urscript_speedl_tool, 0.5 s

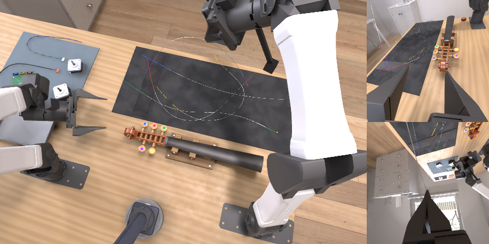R 56 474 357, -70 64 32, -38 5 -92, 0. L -224 653 252, 93 35 8, -5 37 -93, 75. Camera 758, 0 94 33, 100 0 0

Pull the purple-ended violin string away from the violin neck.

speedl(in_tool([0.163, -0.045, -0.012, -0.11, 0.24, -0.13]), a=5) # right
rq_move(255) # right
speedl(in_tool([0.000, 0.000, 0.000, 0.00, 0.00, 0.00]), a=5) # left
rq_move(0) # left
